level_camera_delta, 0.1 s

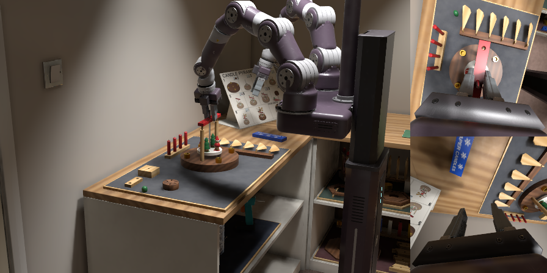R 228 495 2426, -34 94 0, 0 0 -100, 56. L 23 525 2085, 13 94 32, 92 1 -40, 23. Base. Camera 728, 0 28 96, 100 0 0

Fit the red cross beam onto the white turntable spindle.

R500500500 L500506499500500500477 B500500500
